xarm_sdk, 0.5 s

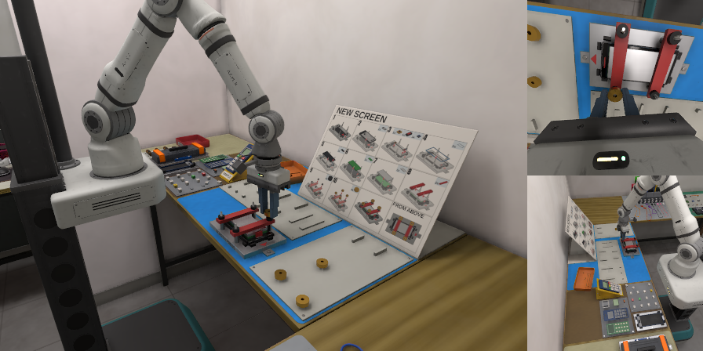R 342 -400 893, 0 0 -100, -20 98 0, 25. Base. Camera -90 -1068 1305, 49 79 -37, 84 -54 -3
arm.set_servo_cartesian([342.5, -399.5, 892.7, -179.9, -0.1, -168.5])
arm.set_gripper_position(197)
base.move(0.0, 0.0, 0.0)

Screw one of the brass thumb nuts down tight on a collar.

arm.set_servo_cartesian([343.4, -399.9, 890.4, -179.9, 0.0, -235.1])
arm.set_gripper_position(120)
base.move(0.1, 0.0, 0.0)
